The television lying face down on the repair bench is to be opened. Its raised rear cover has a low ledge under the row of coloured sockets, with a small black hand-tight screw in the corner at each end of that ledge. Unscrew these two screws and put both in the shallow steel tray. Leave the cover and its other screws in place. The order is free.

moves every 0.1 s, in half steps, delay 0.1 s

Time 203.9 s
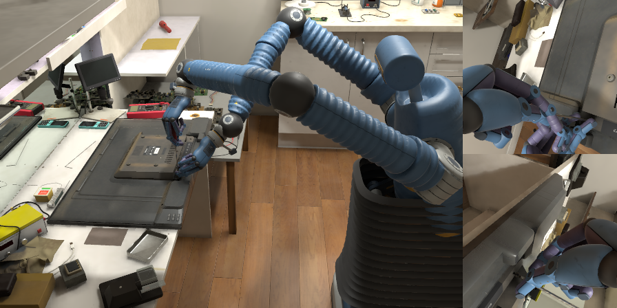C532 R454727589416552516487510401005t517528644i515561642m506534582r491532570e559629689 L456702594515598489562499578000t516449643i524463640m506454642r491464558e543629524

R502494500
hold
hold
R500500500t499499498i500499500 L507502493500542500500
R500504500i500496500 L512504488500584500500e510500415
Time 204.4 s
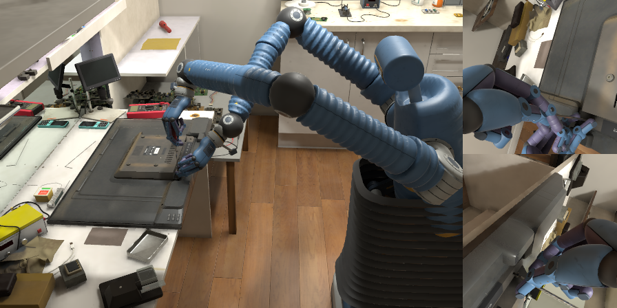C532 R454727589416552516487510401004t517528644i515561642m506535582r491532570e559629689 L456702594515598488564499577000t516449643i524463640m506454642r491464558e544628521

R502506498t499501498i500496499 L515504482502606498500e515506387
R503506496t498495499i499496500 L513504480502608498500e514520381
R502510498t497493499 L510504479502608500500e510540376
R500508500t497492499 L506504479502606500500e506556379
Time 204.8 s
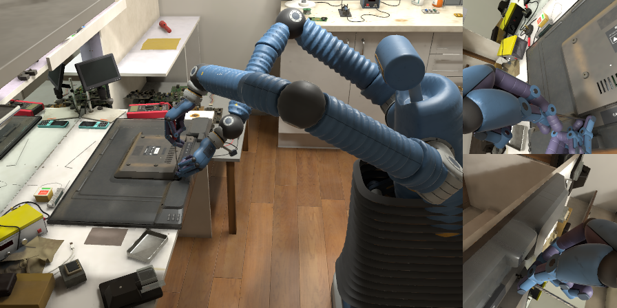C532 R454729589416552517487510401000t517532644i515557642m506535582r491532570e557631690 L458702590503598481599499513000t516449643i524463640m506454642r491464558e548629497

L501504480502604498500e500570389
R500500502t498495499 L499504482502600498500e496578404
R502500502t498495499 L495504483502594498500e489586421
Rt498494499 L492504485500588498500e484588440
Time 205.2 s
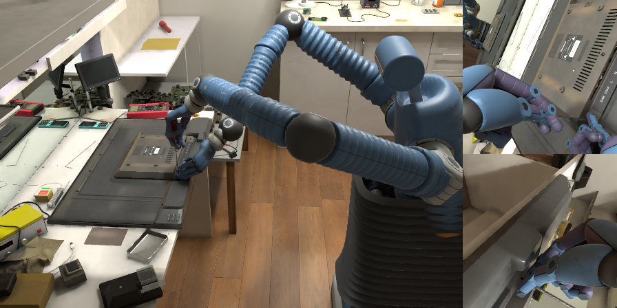C532 R454730589416552517487510401000t516530644i515556643m506535582r491532570e557632690 L457702586489598483583499444000t516449643i524463640m506454642r491464558e549642477

L492502488500578498500e478586460
R502498502 L493502491502566498500e476580476
Rt498496498 L495502495502544498500e482558487
Rm499500501
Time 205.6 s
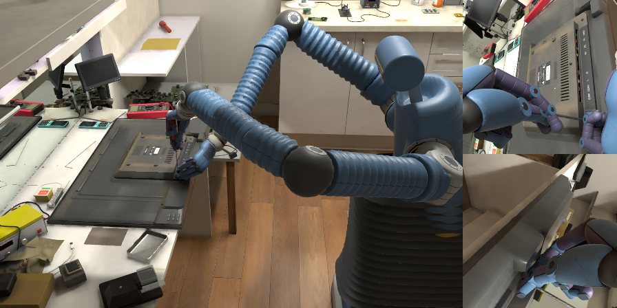C532 R454730589416552516487510401001t516530644i515556643m506535582r491532570e557632690 L455702584482598491544500410000t516449643i524463640m506454642r491464558e547656470

Rt498495498 L500502502500506500500
Rt498494498i501499499 L502502502
Rt498493498
Rt497492499
